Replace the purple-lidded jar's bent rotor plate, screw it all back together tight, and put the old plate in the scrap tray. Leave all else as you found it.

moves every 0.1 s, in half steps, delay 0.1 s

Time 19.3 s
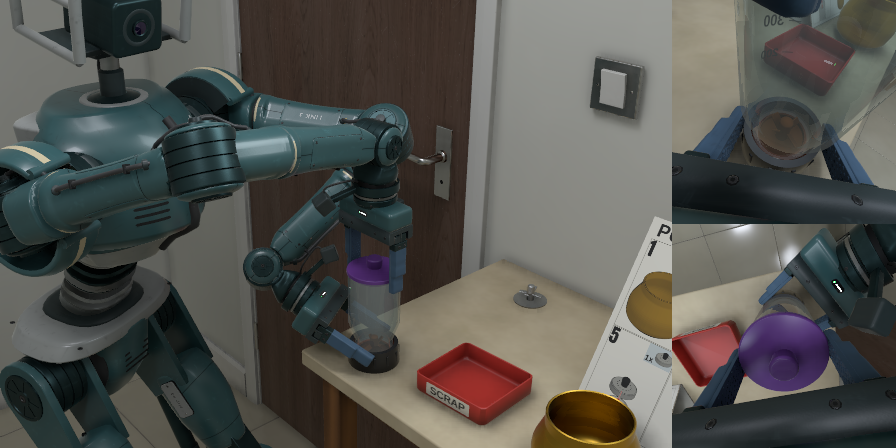C524 R513654541500600500422500562082e460587489 L515684540583547469465500406078e520616593

R498504500500390502500
R498504500502392502500
R498504500502392502500
R498504500500390502500
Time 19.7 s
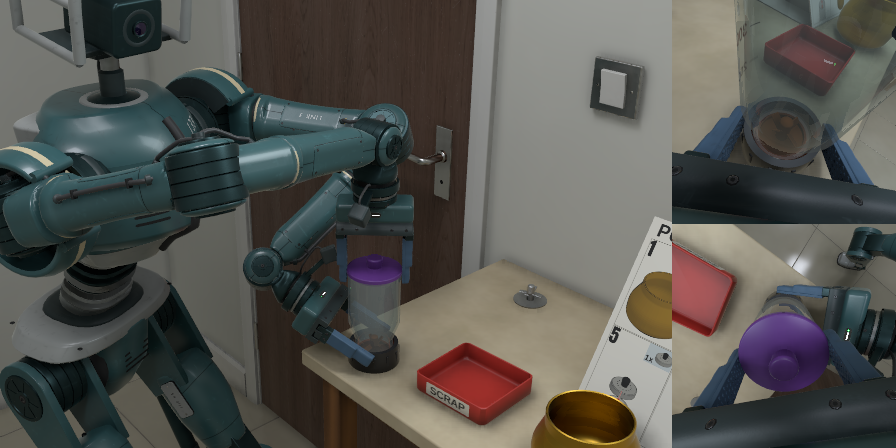C524 R513654541501600500401501488082e461591487 L515684540583547469465500406078e520616593

R498504500500390502500e503516495
R498506500500390502500
R498506500500390502500
R498506500500390502500
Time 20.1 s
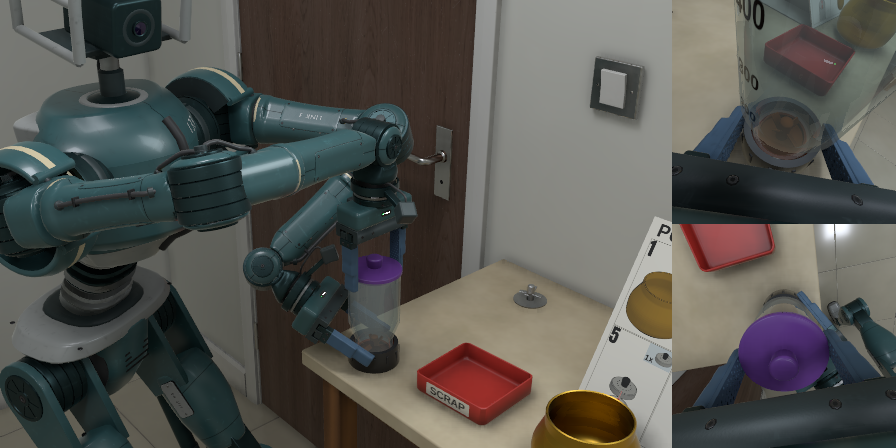C524 R513653541501600500438500421082e461595486 L515684540583547469466500406078e520616593

R500506500500390502500
R500506500500392502500
R498506500500396500500
R498506500500434500500
